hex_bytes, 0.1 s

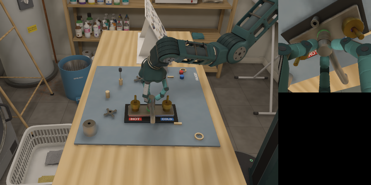R 52 582 752, 0 100 0, 53 0 -85, 27, tips 0 -22 151, 19 11 151, -18 10 151. Base. Camera 680, 0 60 80, 100 -1 0

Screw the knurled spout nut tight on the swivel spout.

8008008007FC8005ADD5A800800800800800800800800800800800800
